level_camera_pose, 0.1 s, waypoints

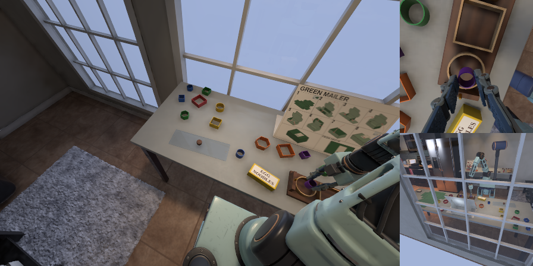R 477 613 178, -1 100 0, 7 0 -100, 32. Base. Camera 711, 0 82 57, 100 0 0
R619653294499600500507500400032 B500500500

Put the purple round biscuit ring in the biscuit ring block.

R619656295499600500507500400022
